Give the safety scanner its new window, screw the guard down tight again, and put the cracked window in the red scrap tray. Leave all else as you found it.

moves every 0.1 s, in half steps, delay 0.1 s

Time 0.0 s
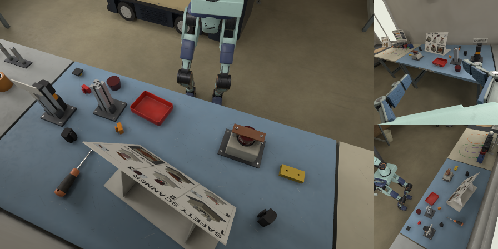C557 R441608518517529406402494480138e499536571

hold
B503500499
B510501497
B520503494
B530505490
B539505487
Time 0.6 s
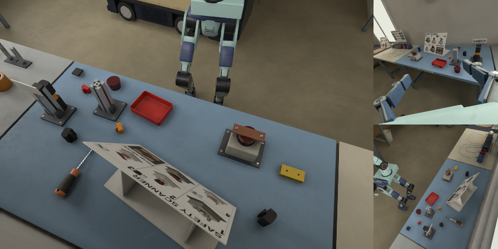C557 R440608513516529406402494481138e499536567

B548506485
B554507483
B560508481
B564508479
B567508478
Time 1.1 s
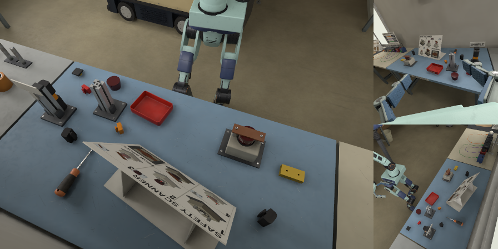C557 R436608491510529405401494488138e498536542

B568508478
B566508479
B565508479
B562508480
B557507481
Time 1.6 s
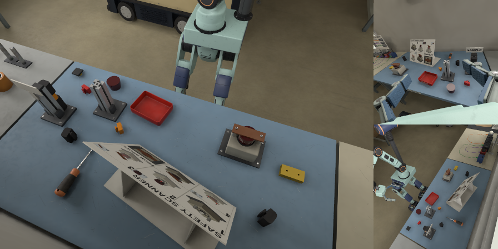C557 R428608463502529404400494496138e494536509

B550507484
B542506486
B534505489
B526503492
B516502495
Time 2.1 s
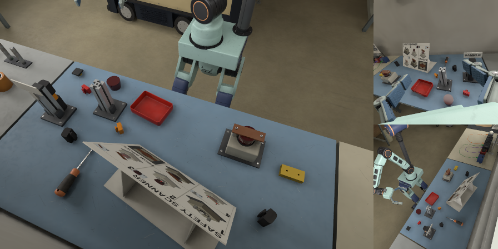C557 R421608444497529404400494501138e490536485

hold
hold
hold
hold
hold
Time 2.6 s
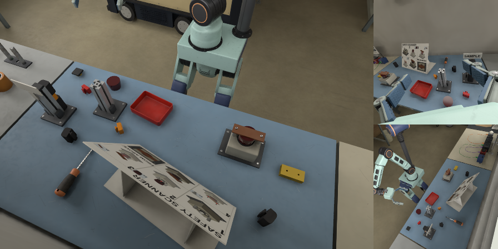C557 R420608443497529404400494502138e489536482

hold
R500500487506490501500
R499500473512478503492
R500502454519464505500
R500502442525454506486
R500502432530444509500
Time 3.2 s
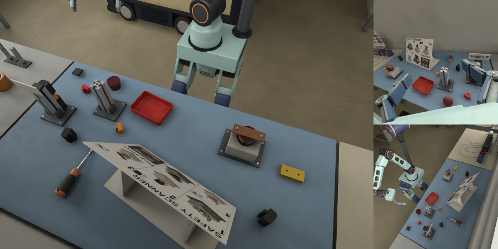C557 R420608437511537408401492485130e486537480

R498502430531442514493
R499502427531440517500
R498502426530440519492
R498502426527442522500
R498502426524442524493
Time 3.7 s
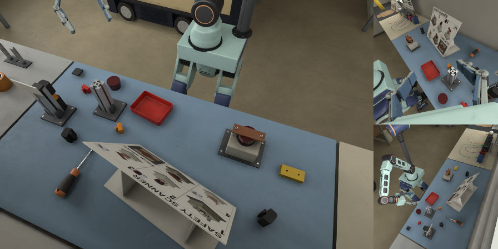C557 R420609418548564440426493433111e471543470

R493508424522442528500
R492516422518444529492
R489524417515444532500
R485532413512444534492
R482544410509446534500e485530426
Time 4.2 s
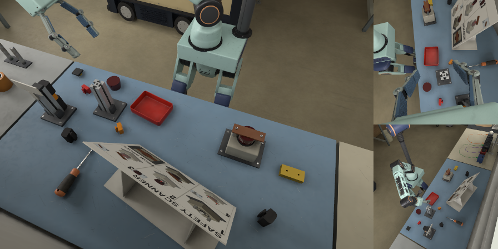C557 R418612397549585484474497404097e461550450

R478552408504446535493
R473564401498446537500
R471572398494448535493
R469576399490452533500
R466580402488454530494
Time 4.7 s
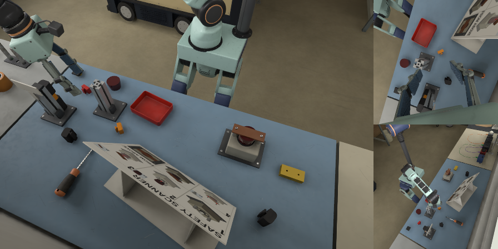C557 R412627371522597506525500403078e458559429

R467580404485454530500
R467582404483454526494
R469582402480454526500
R468582401476454524494e484534482
R469580402475454523500e476542486
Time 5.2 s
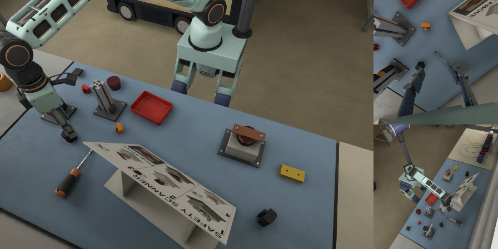C557 R403649344496600497564501423067e457568417

R467578406475454520495
R471574411475456517500
R475564423477464513500
R481548444481474508500
R484532464487482506500
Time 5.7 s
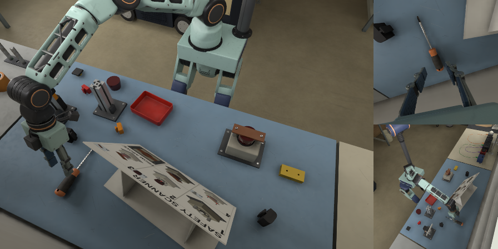C557 R396669319486595473589500455056e451584411

R490514485491492505500
R495504497
hold
hold
hold
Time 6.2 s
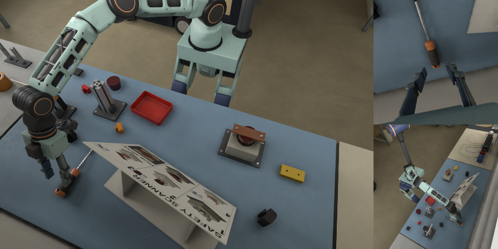C557 R394673314485593465593501463056e450588410

hold
R502518503
R502538506
R501550507
R501554504499502498500
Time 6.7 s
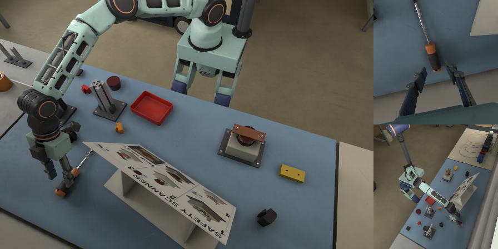C557 R394678315486593465593500462056e449589411

R501546502
R500538500
R500520500
hold
hold
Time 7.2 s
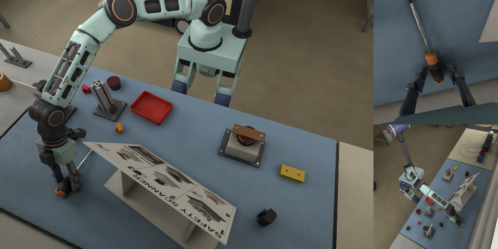C557 R394688315486593465592500462056e448593410

R500500500500500500460
R500500500500500500460
R500500500500500500460
R500500500502500499460
R500500500502500499466
hold
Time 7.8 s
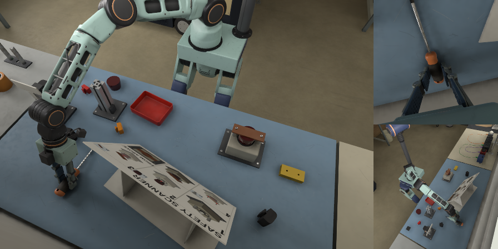C557 R394688315486593465592499462032e448594410

hold
Re493506511
Re485514517
Re484518518
Re485518517
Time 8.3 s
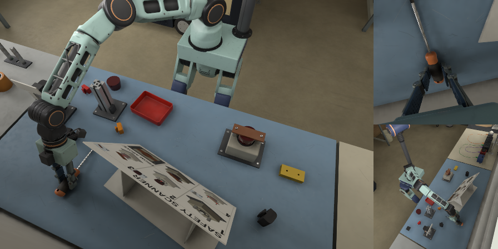C557 R394688315486593465592500462032e446595411

R500486500e490508513
R500466500e497490510
R508446507501498502500e503466513
R518434519503496500500e504448525
R537432540506494498500e504434540
